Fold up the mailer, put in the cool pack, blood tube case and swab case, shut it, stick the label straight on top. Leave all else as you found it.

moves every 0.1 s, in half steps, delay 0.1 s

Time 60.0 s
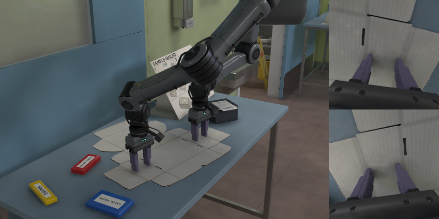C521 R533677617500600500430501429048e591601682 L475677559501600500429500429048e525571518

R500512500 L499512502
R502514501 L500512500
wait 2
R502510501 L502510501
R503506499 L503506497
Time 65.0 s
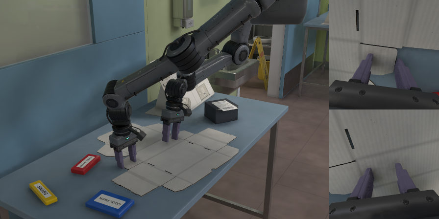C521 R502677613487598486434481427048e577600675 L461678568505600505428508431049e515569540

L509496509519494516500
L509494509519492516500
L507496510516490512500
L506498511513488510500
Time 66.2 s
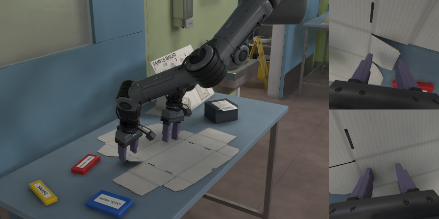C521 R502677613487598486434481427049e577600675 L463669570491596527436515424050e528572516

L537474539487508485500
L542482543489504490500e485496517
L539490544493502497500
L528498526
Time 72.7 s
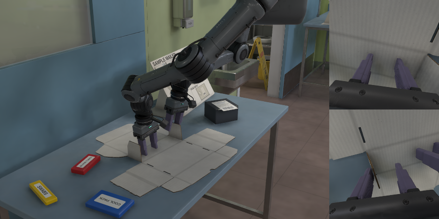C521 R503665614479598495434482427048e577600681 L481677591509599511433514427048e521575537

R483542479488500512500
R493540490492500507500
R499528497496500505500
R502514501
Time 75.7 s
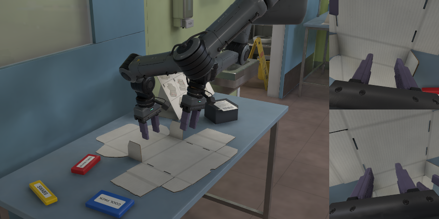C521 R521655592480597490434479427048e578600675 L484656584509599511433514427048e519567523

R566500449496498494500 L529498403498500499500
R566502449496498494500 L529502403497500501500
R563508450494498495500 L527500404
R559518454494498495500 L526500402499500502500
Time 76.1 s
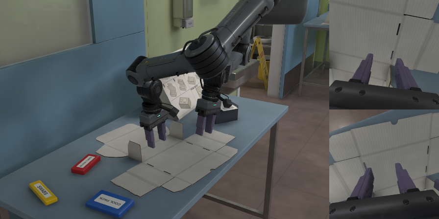C521 R535655580483598487435479427048e580600671 L491656563508599509433512427048e527562505

R541544468e500500485 L526500402497500503500
R522566481499500497500e492498488 L527500403
R507576494 L526502406499498502500
R503576499 L525510408499498502500
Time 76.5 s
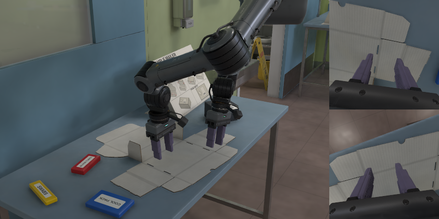C521 R543666574486598485434480427048e581600667 L497655541507599508433510426048e537555491

R502556501 L519540430497496501500
R499532502 L509570458499494502500
R498518504 L505590485499492502500
R499514502 L503590495500490500500
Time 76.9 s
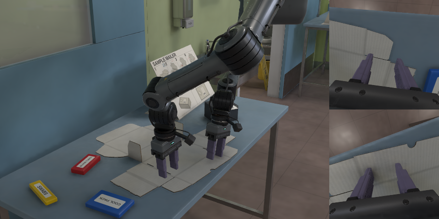C521 R543676574486598485434479427048e580600665 L500666528506600507436509424048e544554486

R499512502 L500558500500494500500
R499512502
hold
hold
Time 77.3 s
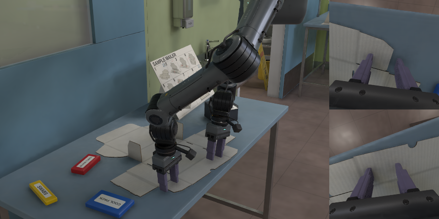C521 R543677574487598485434480427048e580600664 L500676528505600507439509422048e544560490

L504508502
L505516503
L506512505
L506504505
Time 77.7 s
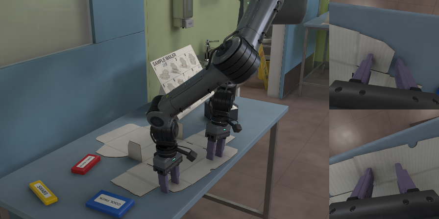C521 R543677574487598485434481427048e580600664 L501678528505600507438509422048e544561491

L509504509
L512504512
L514504513
L512502512500500496500
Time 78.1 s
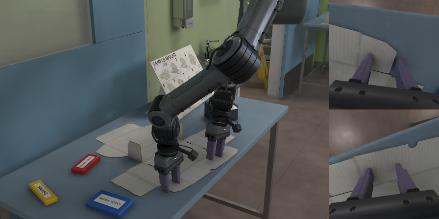C521 R543677574487598486434481427048e580600664 L502678529505600506438508422049e544561490

L509500509492502488500
L506496505487506481500
L506494505487510481500
L506496505490512484500
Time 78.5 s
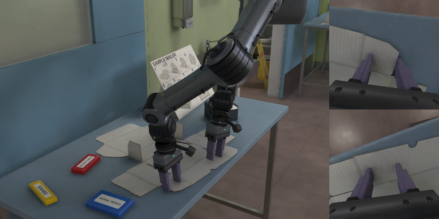C521 R543677574487598486434481427048e580600664 L503678529514599498437507423049e540563494

L506498505491512485500
L506498505491512487500
L508492506492512490500
L510486507496510489500
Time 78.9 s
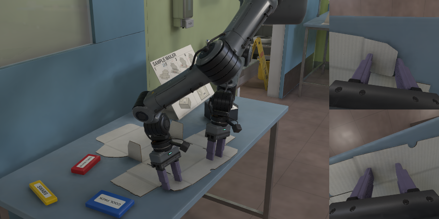C521 R543677574487598486434481427048e580600664 L503677529522597489431507428050e534565501

L513478510503508484500
L514474513510506483500e483486503
L515472520516494494500e500474476
L517470525519484507500e524472452
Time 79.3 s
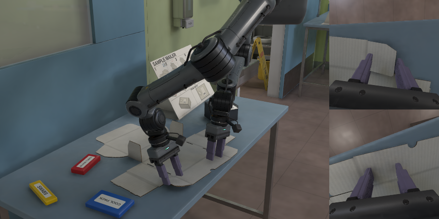C521 R543677574487598486434481427049e580600664 L504671530529595490429514431050e531563503

L527470532516486512500
L535472538512492512500
L541482545508498510500
L539490544503500508500
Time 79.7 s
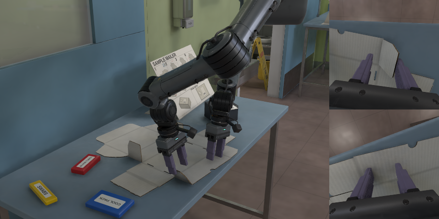C521 R543677574487598486434481427048e580600664 L509665537520598501434515426048e537558492

L525496527
hold
L500500500
hold
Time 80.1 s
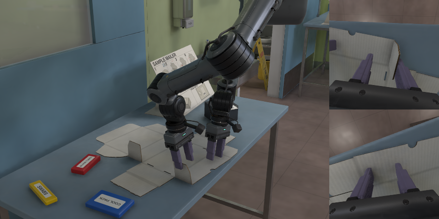C521 R543677574487598486434481427048e580600664 L514664541518598502434513426048e540558491

L503500503503500499500
L518504519506500496500
L533510537508500493500
L538524542512500488500
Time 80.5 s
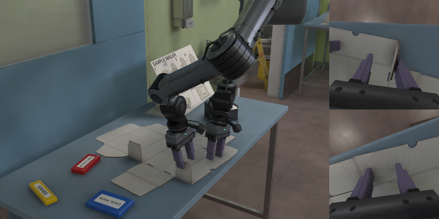C521 R543677574487598486434481427048e580600664 L516665544520598504434517427048e540559491

L534538536516500485500
L522542523512500488500
L510540511508500493500
L503526503
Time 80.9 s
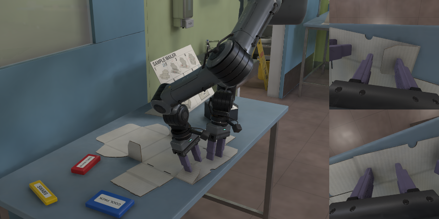C521 R543677574487598485434481427048e580600664 L522673551529595513436529429048e540564495

L501512498
hold
L501502498
L499472497492500498500
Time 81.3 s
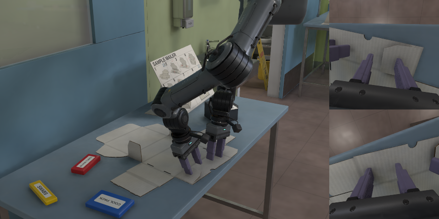C521 R543677574487598486434481427048e580600664 L522674551529595514436530429048e541565496

L497436497485502500500
L496410498486502502500e483462484
L502406501489502506500e480448477
L506438505492500507500e482460487
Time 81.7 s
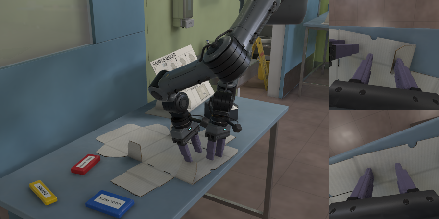C521 R543677574487598485434480427048e580600664 L522660551528596506435523428048e538561494

R499508502 L511478510496500505500e487484499
R499492502 L513498510497500501500e489496506
R504476506 L507508508497500501500e490500508
R526478530503500499500 L504538506497500503500e492514516
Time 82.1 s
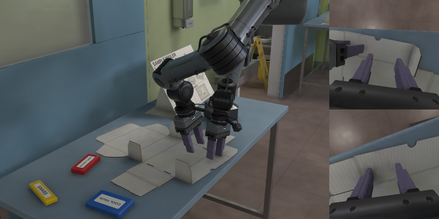C521 R543675574487598485434480427048e580600665 L524655553525597502434518427048e535556492

R553492557507500494500 L501572503497500505500e505530518
R565500570509500491500 L500588500510496516500e539530492
R562502566509500491500 L496586494521494525500
R552514555507508494500 L493560486516496518500
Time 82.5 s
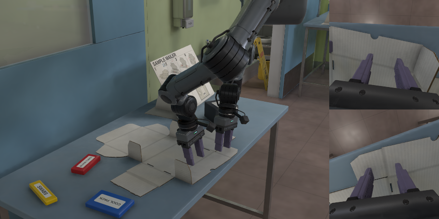C521 R554673587491599490434487426048e586601675 L524670554517598506434516426048e538561494

R538524546506514496500 L494534493507500510500
R518518528503510497500 L495520502503500503500
R506506507 L501514498
L501512498
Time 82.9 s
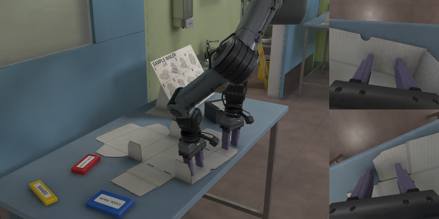C521 R561676594493600494428491431048e590601682 L523677553511599511434516427047e543562492

hold
hold
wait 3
R497500501
hold
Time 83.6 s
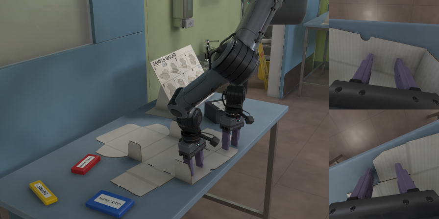C521 R561676594494600494428491431048e591601682 L523677553510599511434515427047e543562492

hold
R502500501
hold
R502504501
R499512502
R497514501
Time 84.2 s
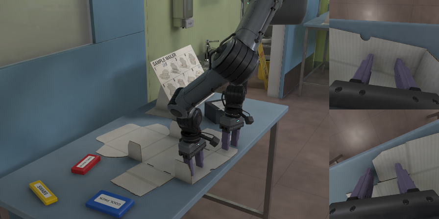C521 R561677594494600494428491431048e591601682 L523677553510599511434515427047e543562492

R495506497
R494504493
R492504490
R488504488
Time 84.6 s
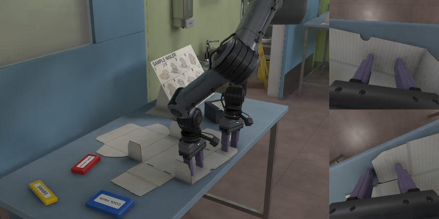C521 R560678594494600495428492431049e591601681 L523677553510599511434515427048e543562492

R486502487
R490500489493498497500
R492496490484496488500
R492494490478494485500
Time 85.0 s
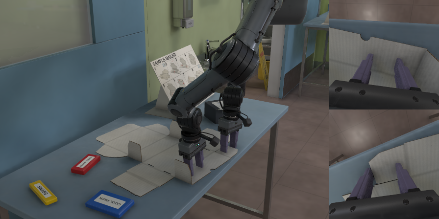C521 R559678593497600494429494430050e592601679 L523677553510599511434515427048e543562492

R493494490481490489500
R494496493485488491500
R495496491487488490500e522496472
R495492491489488490500
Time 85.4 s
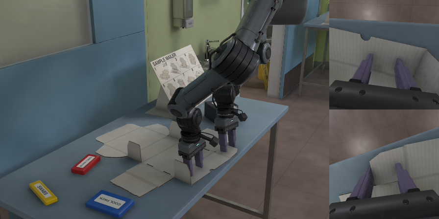C521 R559677592509598482433493426049e603601674 L523677552509599511434514426048e543562492

R495486491490488493500
R494478489487490499500
R491472487481494507500
R484468486485502513500
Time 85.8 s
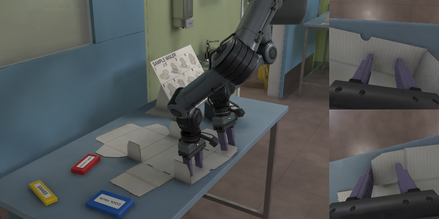C521 R559675592517596477439491421050e607600669 L523677552509599510434514426048e543562492

R479464484499514517500
R473464477509518518500
R469466468512512517500
R465474462510504511500
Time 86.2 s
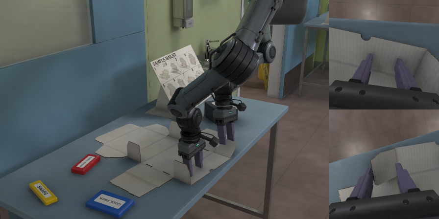C521 R556668589505597475435485426049e605600674 L523677552509599510434514426049e543562492

R462486458508502506500
R459496455503500503500
R459502455495500506500
R462516458489500510500
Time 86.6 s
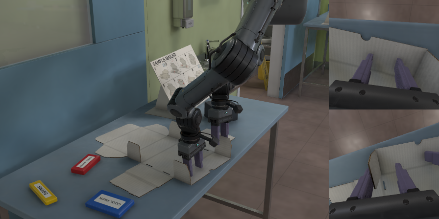C521 R548664579499598481434485426048e593601668 L523677552509599510434514426048e543562492

R466534464485500513500
R475542473485500513500
R486542487489500510500e477498507
R495534496493500506500e485498509
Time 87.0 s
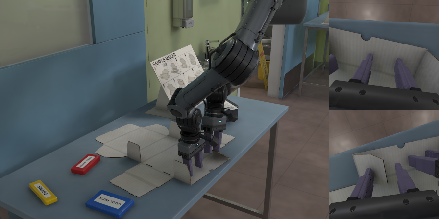C521 R540670571491596472436473428048e586601665 L523677552509599510434514426048e543562492

R500520500
hold
R504508502
R504490502500498496500
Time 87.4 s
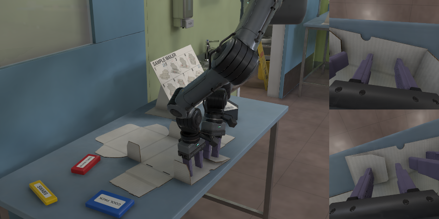C521 R539674570489595470436470429048e584600666 L523677552509599510434514426048e543562492

R507456503499498488500
R505422503502498486500
R501404503506498487500
R497420501506500492500
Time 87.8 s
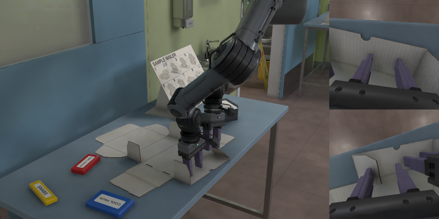C521 R540662570497596471435476428048e589600663 L523677552509599510434514426048e543562492

R501462503
R501492503503500499500
hold
hold
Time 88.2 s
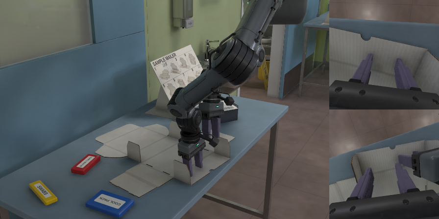C521 R539655570499596473435479427048e591600659 L523677552509599510434514426048e543562492

hold
hold
R505502503
hold
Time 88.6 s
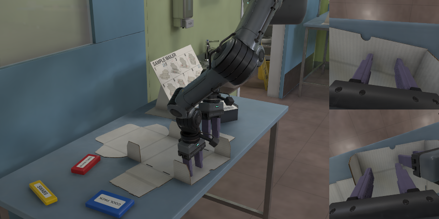C521 R539655570499596473435479427048e591600659 L523677552509599510434514426048e543562492

hold
R501500503
hold
R500502504 L509508504
R489506519504500502500 L509492504
R476512533506502505500 L503474508
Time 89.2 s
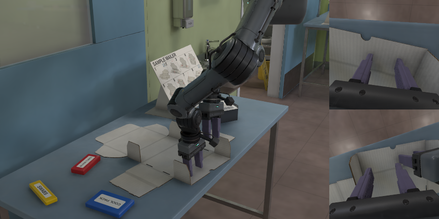C521 R539655571499596473435479427048e591600659 L523677552509599511434514426048e543562492

R469514539506502507500 L469474530
R465512537506502507500 L436484552
R466514540506502507500 L425492567
R470514537506502507500 L424494560
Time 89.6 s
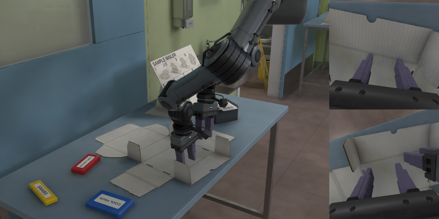C521 R532658579494597478435479427048e588601664 L515673560510599512434516427048e539563495

R470514537506502507500 L420496520499500502500
R468514536504502506500 L414496482e464490525
R469520534505502504500 L416496452497500501500e470482513
R472524531506502505500 L422496440497500503500e478482505
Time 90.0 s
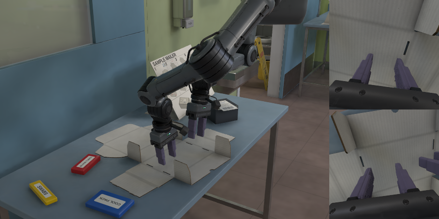C521 R526661587489598482434479427048e585601670 L497672562510599511434515426048e530565505

R480532524 L430494432
R489542515503500503500e478496514 L433490430497500503500
R495548506e476496509 L432488427
R497546503e483498503 L432490427498500504500
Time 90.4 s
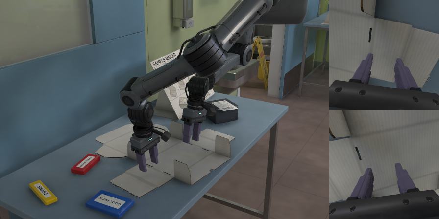C521 R522669592486598485435479427048e581601673 L481670547508599509434512426048e525560505

R500536500e492500498 L435490426497500503500
R503526499e495500497 L440496430497502503500
R500520500e495498497 L455528449497508503500
R500516500 L475558469497514501500
